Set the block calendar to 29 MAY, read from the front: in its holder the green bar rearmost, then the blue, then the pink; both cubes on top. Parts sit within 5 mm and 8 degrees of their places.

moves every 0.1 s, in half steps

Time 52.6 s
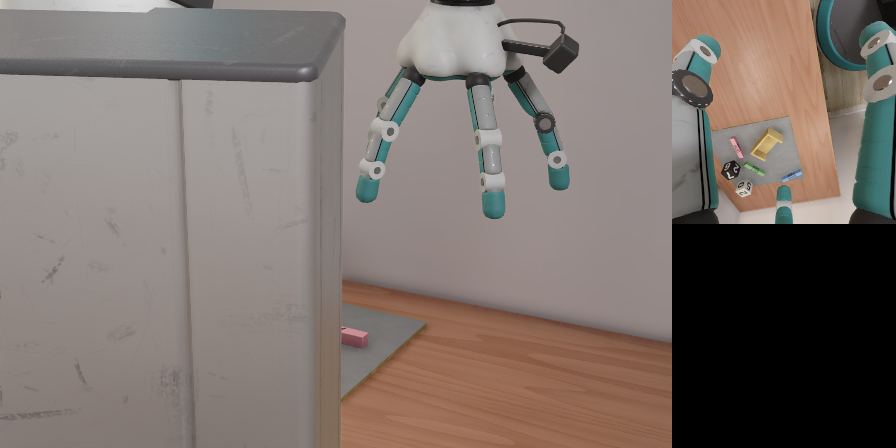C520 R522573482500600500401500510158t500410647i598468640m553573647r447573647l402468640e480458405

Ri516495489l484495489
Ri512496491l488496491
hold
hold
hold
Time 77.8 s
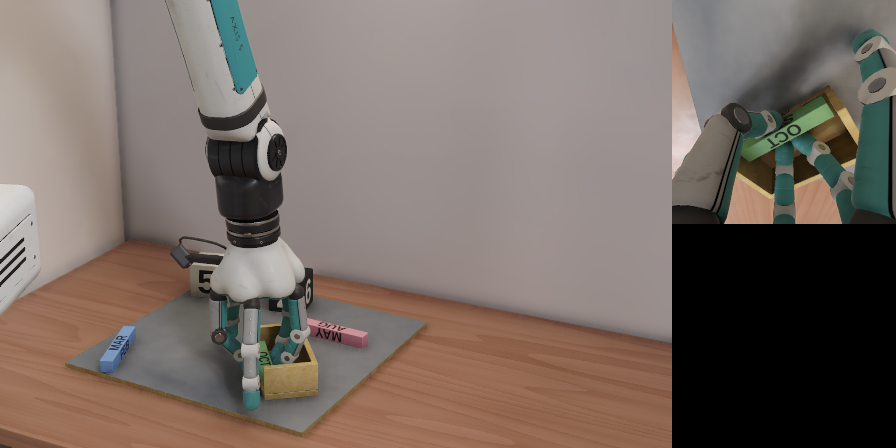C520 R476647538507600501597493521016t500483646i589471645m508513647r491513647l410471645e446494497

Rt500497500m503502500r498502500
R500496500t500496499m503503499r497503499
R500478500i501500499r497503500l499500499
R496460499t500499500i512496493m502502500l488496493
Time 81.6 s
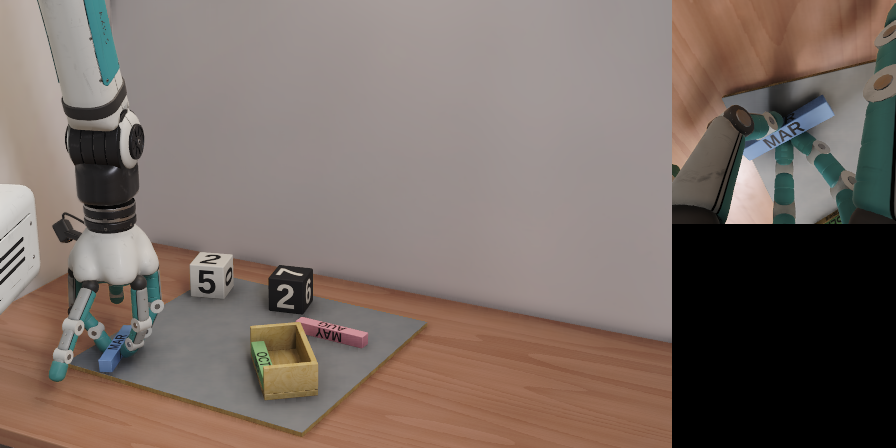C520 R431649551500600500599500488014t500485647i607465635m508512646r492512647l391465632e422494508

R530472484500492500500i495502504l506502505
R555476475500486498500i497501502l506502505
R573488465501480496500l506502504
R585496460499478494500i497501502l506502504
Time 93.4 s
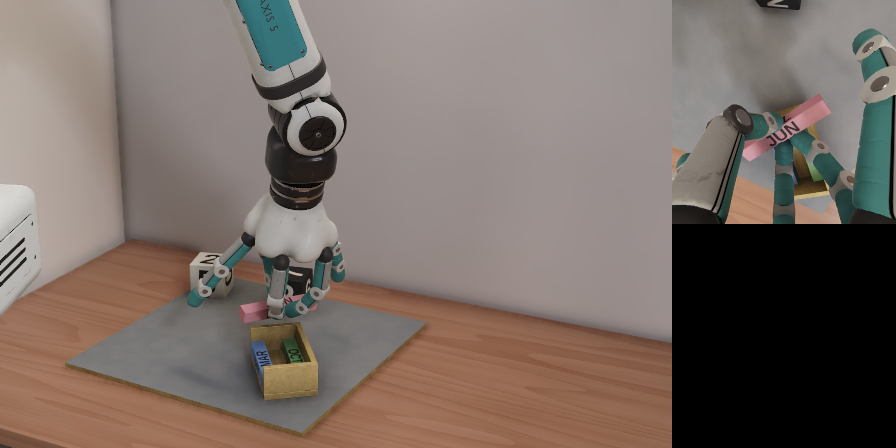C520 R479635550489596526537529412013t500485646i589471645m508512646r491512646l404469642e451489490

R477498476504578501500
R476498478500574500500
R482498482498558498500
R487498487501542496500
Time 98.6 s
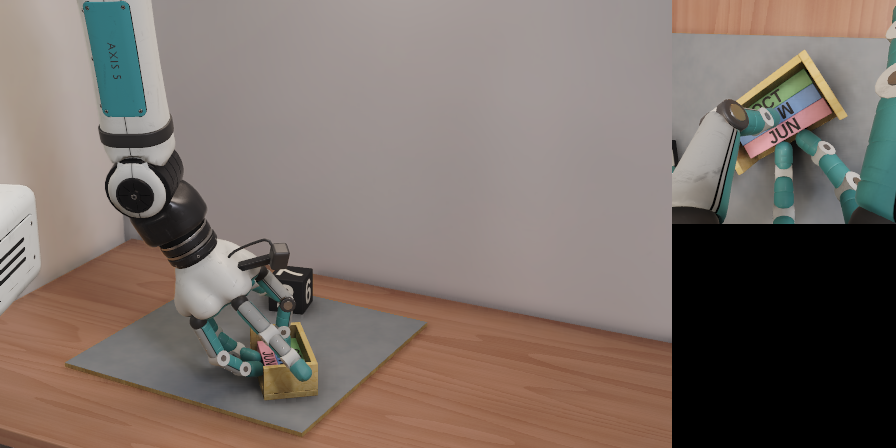C520 R476645537549587510415550483023t500480646i611464631m512516647r488516646l388464630e434493503

R496496499
R491494496
R493494496l497499497
Ri500500499
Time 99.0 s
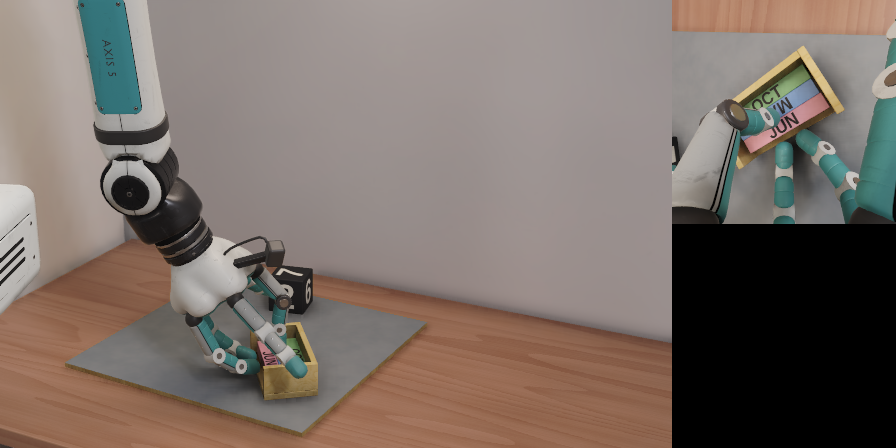C520 R475644537549587510415550483024t500480646i612463630m512516647r488516647l389464631e433493503

hold
Ri501500499
R498496500500498500500t500498500m501501500r499501500
R497480505502488502500t500495500m503504500r497504500
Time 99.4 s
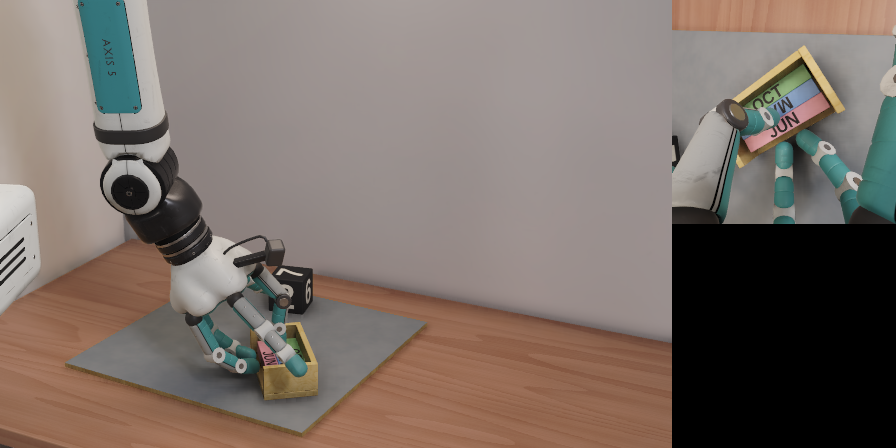C520 R474644538549587511415550482025t500479646i613463629m512517647r488517647l388464630e433492503

R495460515503476507500t500492500m505507500r495507500
R490440528502458511500t500490500m506509500r494509500
R484432544501442513500t500489500m507510500r493509500
R485452550499434514500t500489500m507510500r493510500
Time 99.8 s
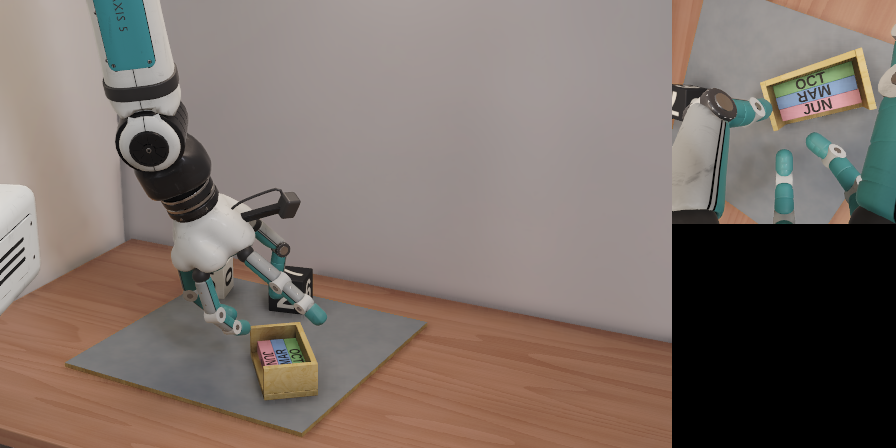C520 R471632546535590527423544454049t500467646i613463629m519526647r481526647l388464630e433482495

R484478552497434516500t500492500r494507500
R484494552492434517500t500495500
R484498554491432514500
R483496556489432512500
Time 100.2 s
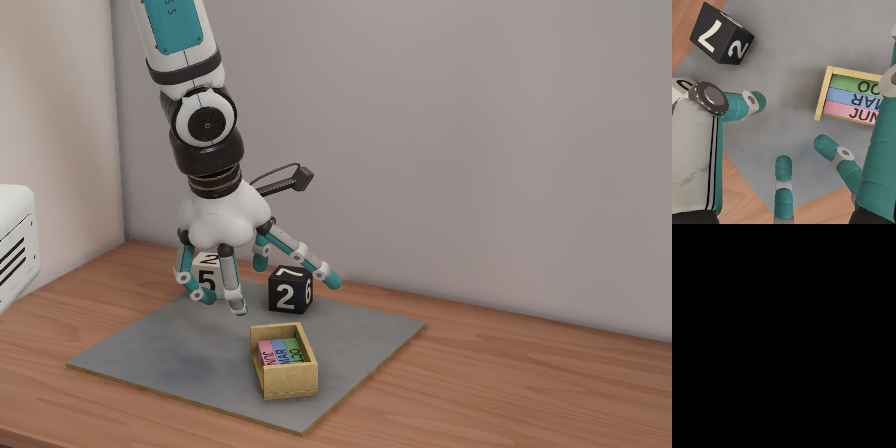C520 R467631557510594532452533419062t500461646i613464629m523532647r477531647l388464630e437482493

R483494556487434511500
R484498554485434511500
R483498556484434509500
R481498555482432506500
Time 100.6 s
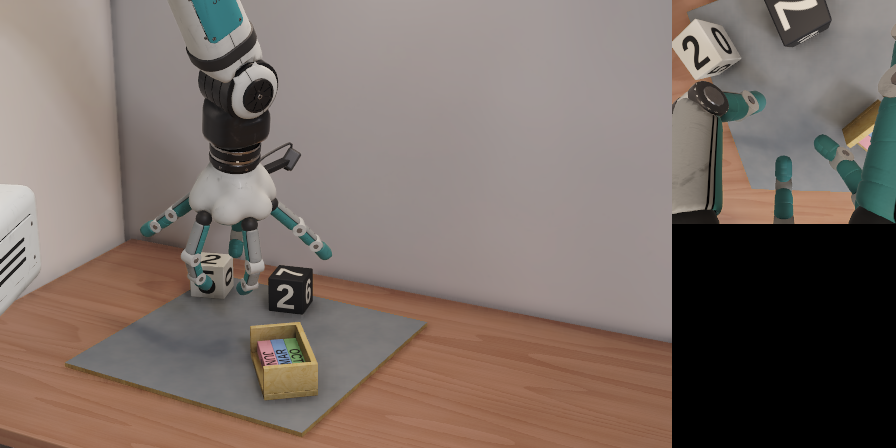C520 R463631570490597520495520402063t500461646i613464629m523532647r477532647l388464630e439489498

R481498555483432504500
R479498557485432503500
R479498557485432501500
R479498557484434498500
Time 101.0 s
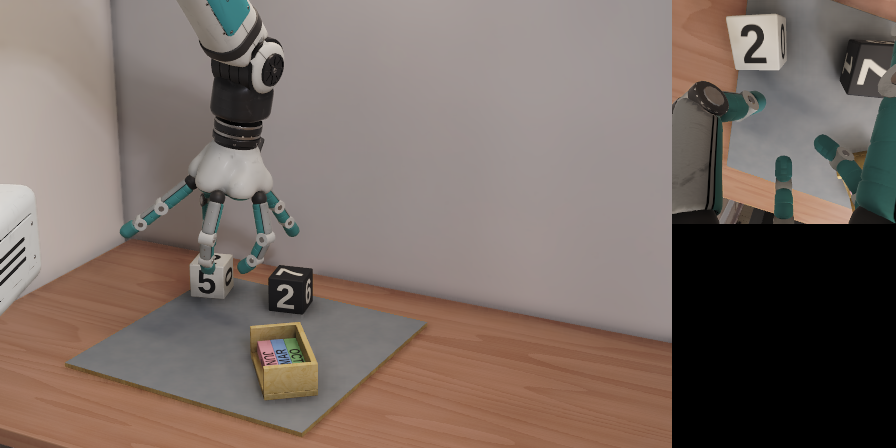C520 R458631581483599501544508411063t500460646i613464629m523532647r477532647l388464630e438502507

R479498557482434496500
R477498556485434495500
R478500554487434493500
R483508541489448493500
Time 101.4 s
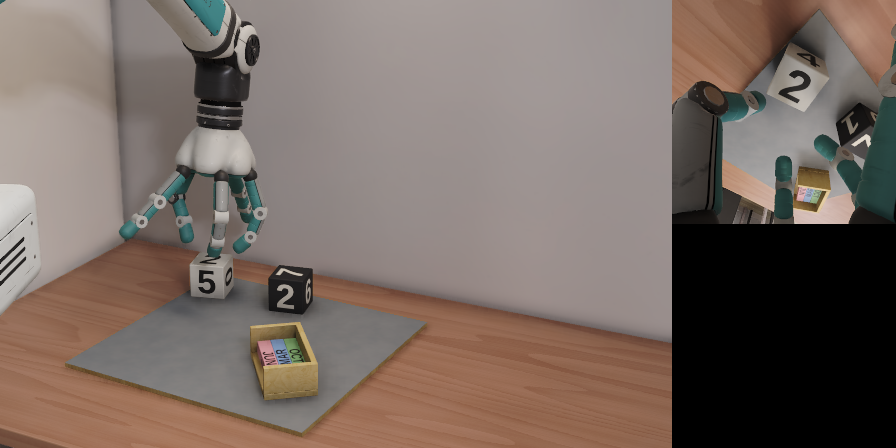C520 R455631592490598484578498438063t500460646i613464629m523532647r477532647l388464630e433520516

R488518528493464494500
R495514513497482497500
R499504504
R502498498502500500500
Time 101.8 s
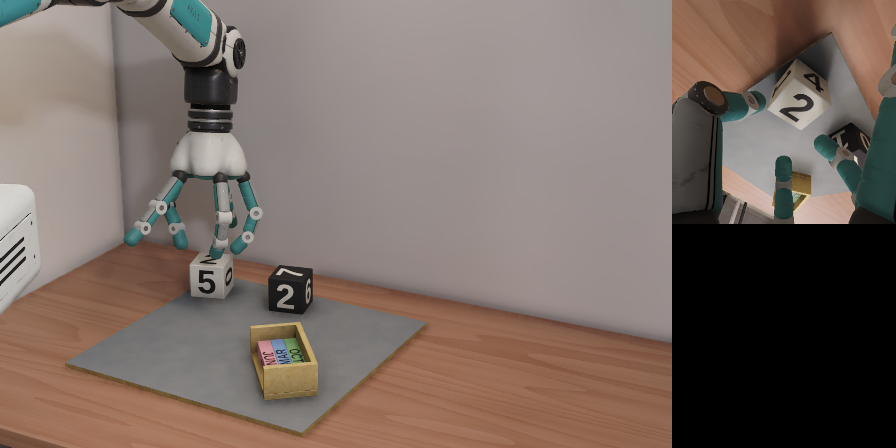C520 R453634596496598479588493452063t500460646i613464629m523532647r477532647l388464630e430530519

hold
hold
R500508498
R500520498
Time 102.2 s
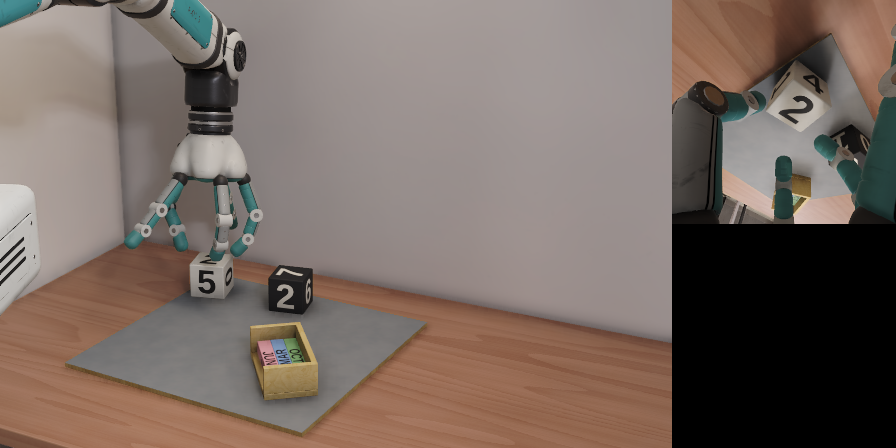C520 R453635596496598480588494452063t500460646i613464629m523532647r477532647l388464630e430530519

R500530498
R500530498
R500522498
R499514496
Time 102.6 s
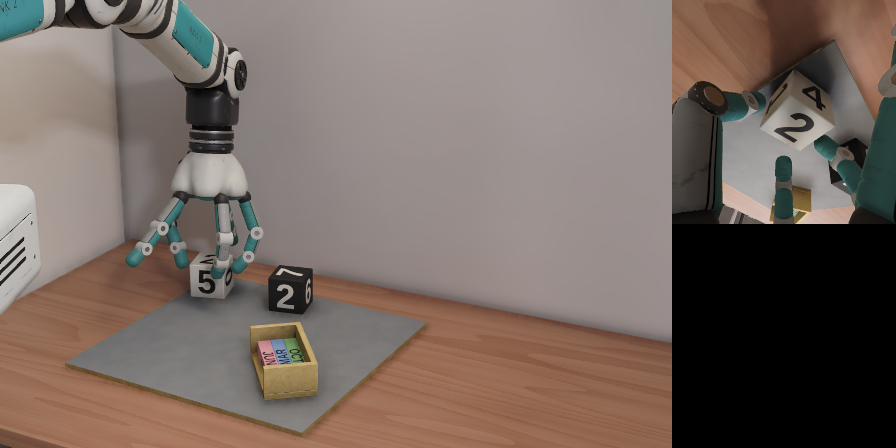C520 R453641596496598479588494452063t500460646i613464629m523532647r477532647l388464630e431536520

hold
R500500498
hold
hold
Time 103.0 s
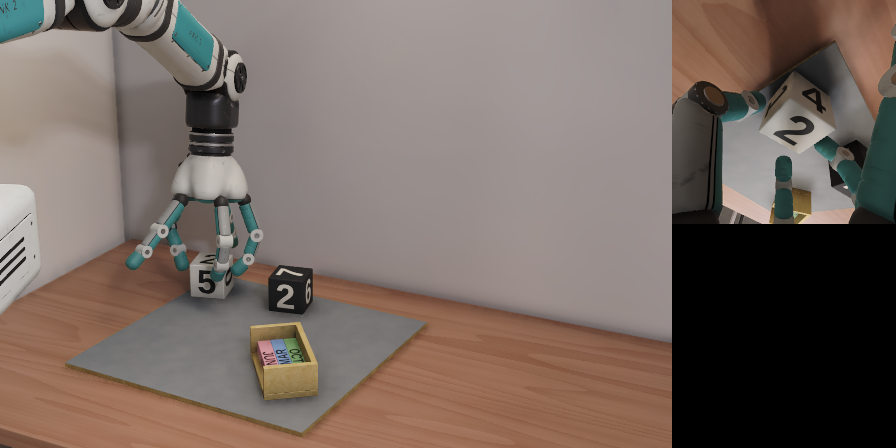C520 R453642596496598480587494452063t500460646i613464629m523532647r477532647l388464630e431536520

hold
hold
hold
R499498496
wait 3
Rt500503500m498497500r503497500l499500499
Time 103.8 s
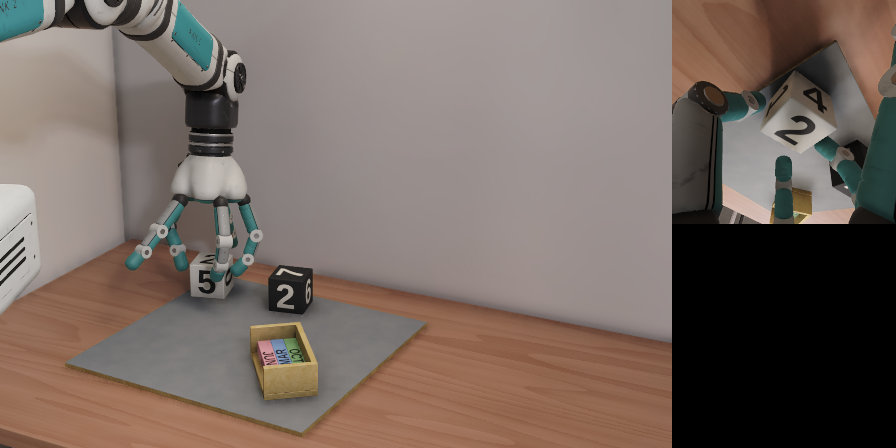C520 R453642596496598480587494452063t500461646i613464629m523532647r477532647l388464630e431536520

Rt500507500m496494500r505494500
Rt500510500m497496500r504495500
Rt500505500m497496500r504495500
Rt500505500m497496500r503496500l498499498
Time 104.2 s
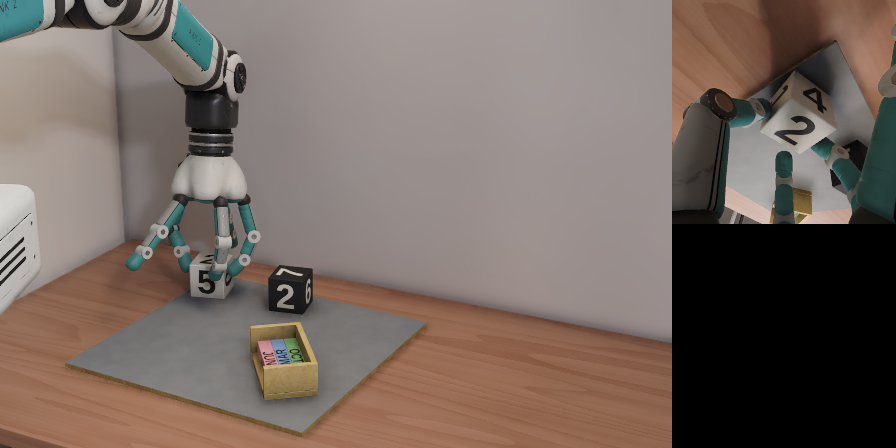C520 R453642596496598480587494452049t500469647i613464629m520527647r481526647l389464631e431536520

Rt500502499i499500501m498497499r502497499l499499498
Rt500507497i494502505m496494497r503495497l501500501
Rt500510495m495491496r505493496l505502504
R501496496504500499500i494502505r504495497l506502505
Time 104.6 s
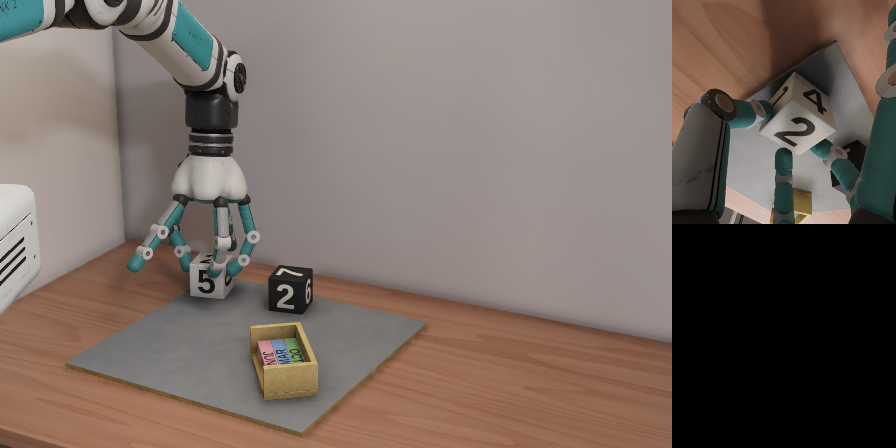C520 R453642596496598480587494452041t500471645i608465633m518527647r486520644l393465634e431536520

R500494490515502497500t500510496i494502505m495490496r503496498l507502505
R497490485524502495500t500509497i494502505m495489496l506502505
R496490481530500494500i494502504l506502504
R496494481534500493500t500508497i494502504l506502504
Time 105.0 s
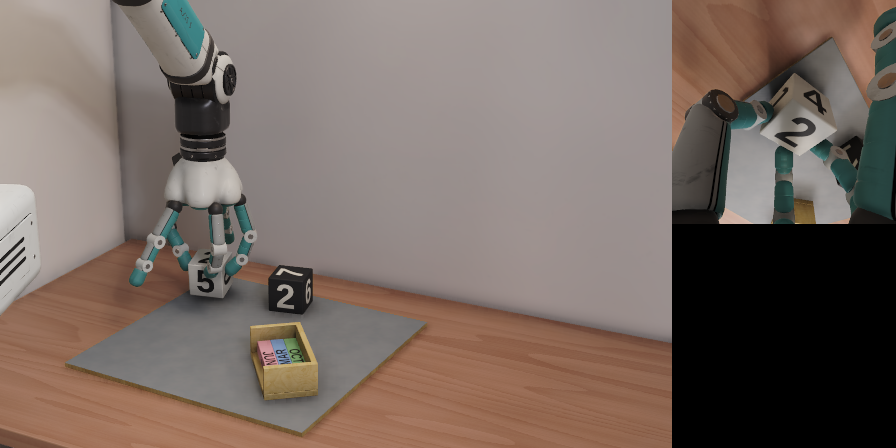C520 R453641593499600498587500451039t500471646i601467638m518528647r487517643l400467640e430519517

R497496479541500493500i493502504l504501502
R495500476541500493500i493502504l504501503
R497504477526500494500i493502504m495488495l504501502
R498508481i493502504
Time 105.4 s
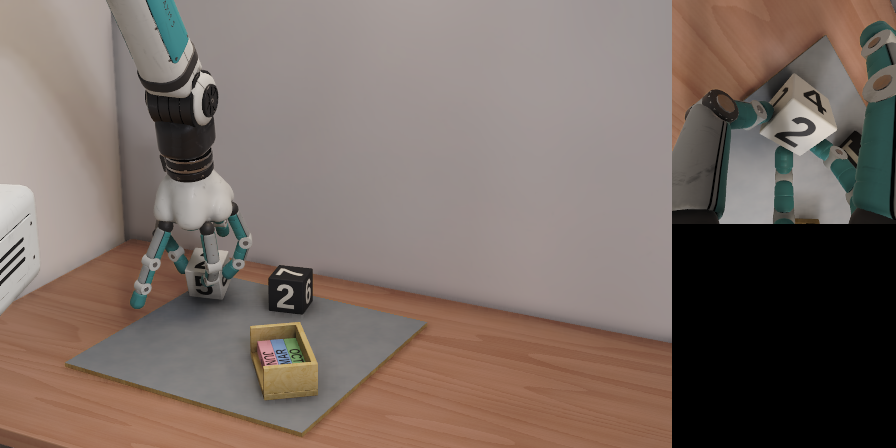C520 R452641590504598520587506451039t500471646i594469642m518527647r487517643l404469642e430504511

R496508483500500500500l500500499
R495508478498500502500l502501501
R495510476491500502500m496488496l503501502
R497516477485500503500
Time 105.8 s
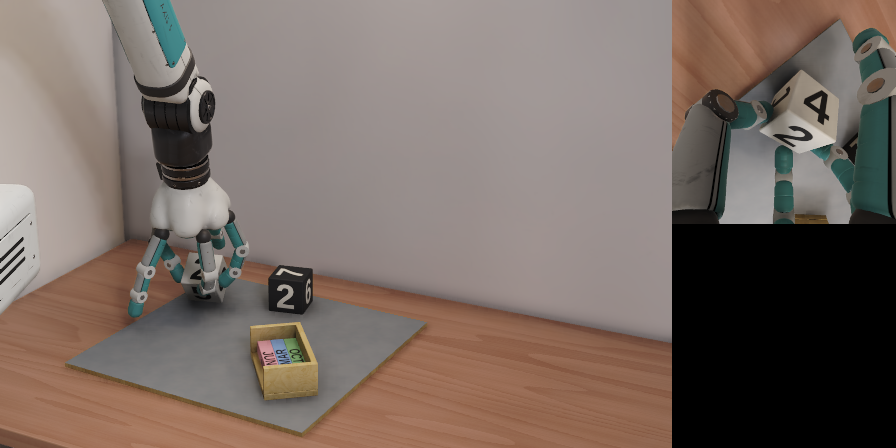C520 R451643586504598517587505451039t500471646i590471645m518527646r487517643l408470644e430503511

R496520481481500504500
R498522483480500506500
R498516489483500504500
R500510492485500503500l499500499
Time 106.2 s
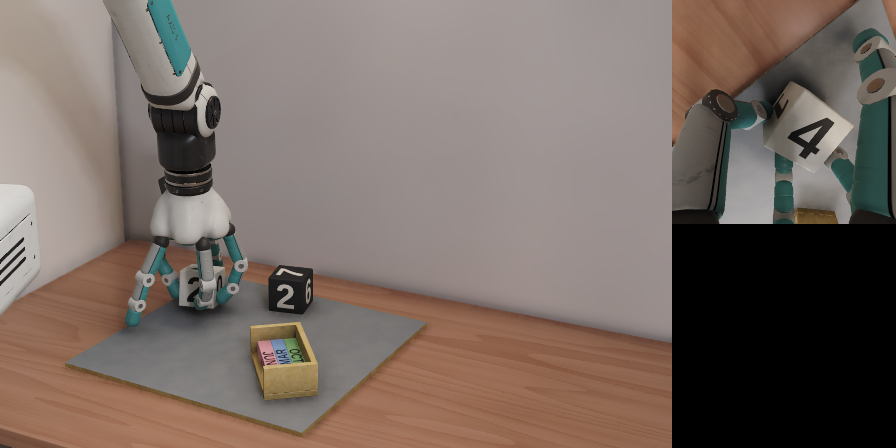C520 R450647583501600506587502451039t500471646i590471645m519527647r487517643l409470645e430508513

R499504494489500502500
R499504496493500503500
Rl502500500
hold
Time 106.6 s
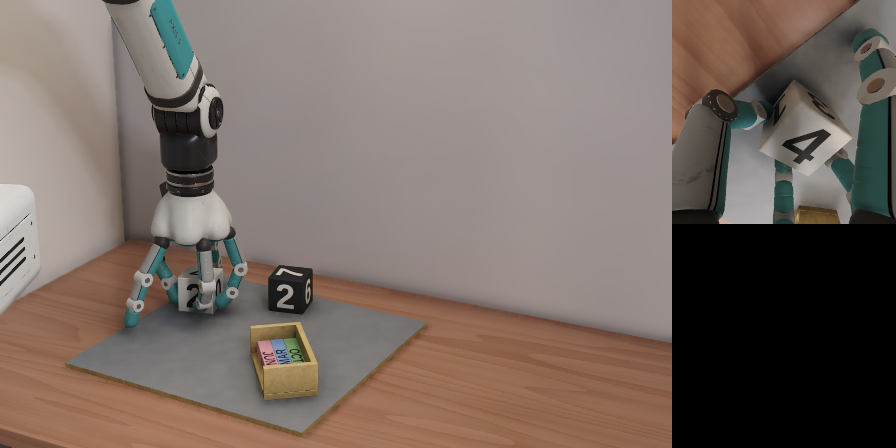C520 R450648582500600500587500451039t500471646i590471645m519527647r487517643l409470644e430511514

hold
Rt500506498m496492497
R500500498t500502499m499498499l499500500
Rt500499500m500501500
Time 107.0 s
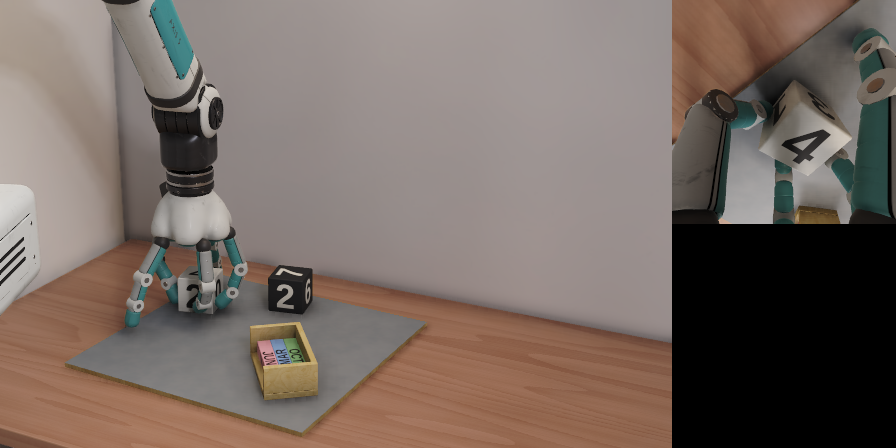C520 R450648582500600500587500451040t500471646i590471645m519528647r487517643l410470644e430511514

Rm501500500r499501500
Rt500499500m501500500
Rm501500500r499502500
Rt500497500m502503500r498503501
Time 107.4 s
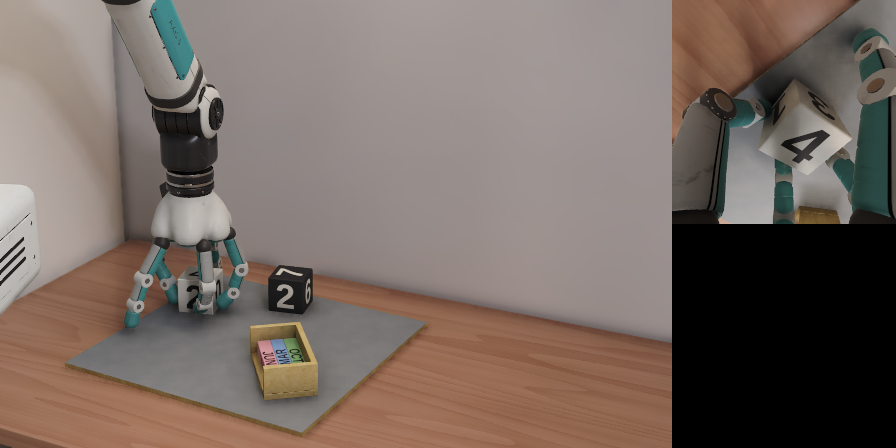C520 R450648582500600500587500451043t500469646i590471645m520529647r486518643l410470644e430511514

Rt500492500i509497495m504505500r493509502l492497495
Ri513496492r492511503l485495491
R500496498i516495489m502502499r493510502l484495490
R500486498i513496491r496507502l486496490
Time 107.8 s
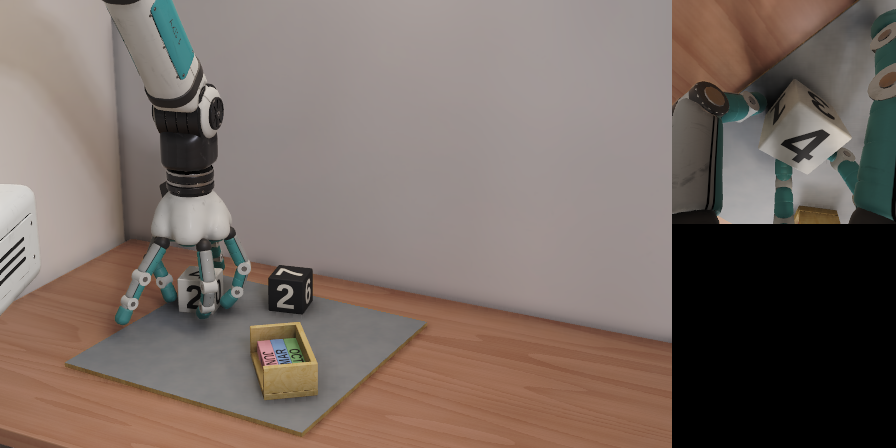C520 R450648582500600500587500451060t500461646i603467637m524533646r479529645l395466636e430511514

R502472500500498500500i510497493m500499500r498504501l491497493
R503454503500492500500i507498495l494498495
R505448507500482500500i504499496r499501500
R507458514500470500500i502499498l499500499
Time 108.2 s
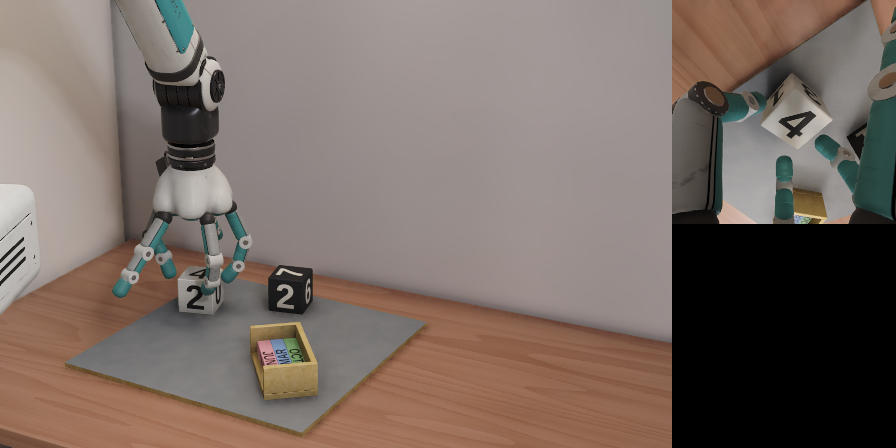C520 R451640583500600500590500457062t500461646i611464631m524532647r478531646l388463630e430506512

R510478519500462500500i502499498
R509504514500468500500i504499497
R506522510500478500500i502499498l498499498
R502528502l497499497
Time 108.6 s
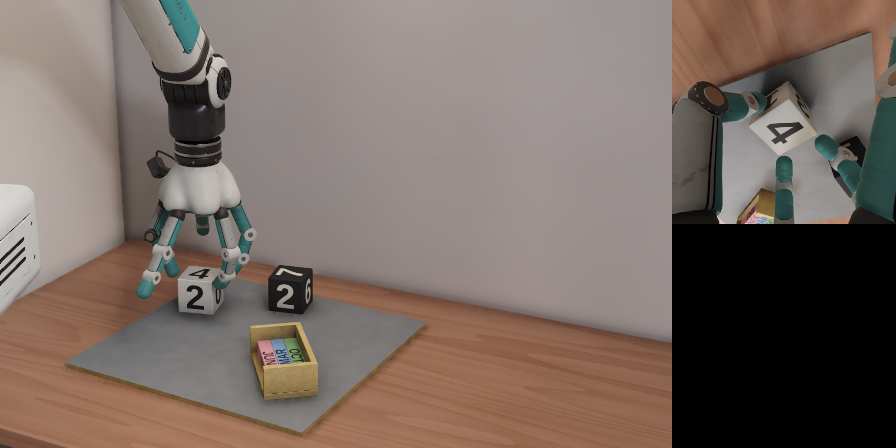C520 R452640587500600500598500479062t500461646i613463629m524532647r477532646l389464631e430509513

R500522500
R500512498l499500499
Rl499500499
hold
Rl498499498
Rt500501501m498498500r501499501
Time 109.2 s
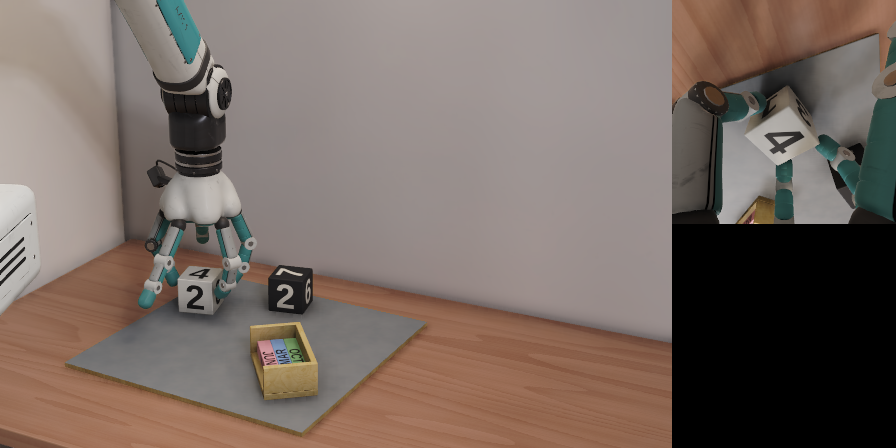C520 R452643587500600500598500479062t500461646i613463629m524532647r477532646l389464631e431511514

Rt500505501m496495500r503496501
Rt500508500m495493500r505493500l499500499
Rt500510500m494491500r506491500
Rt500503500m497496500r503495500
